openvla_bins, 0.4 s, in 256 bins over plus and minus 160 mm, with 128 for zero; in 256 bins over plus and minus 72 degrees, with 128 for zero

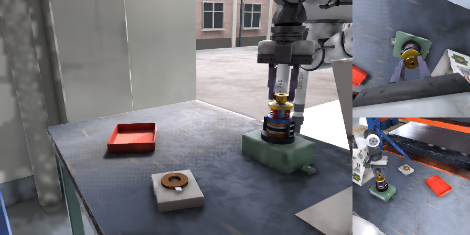R 244 -53 631, 3 95 31, 87 13 -47, 32. Base. Camera 311, -3 -95 -30

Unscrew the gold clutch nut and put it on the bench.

128 127 128 126 47 102 61 128 128 128
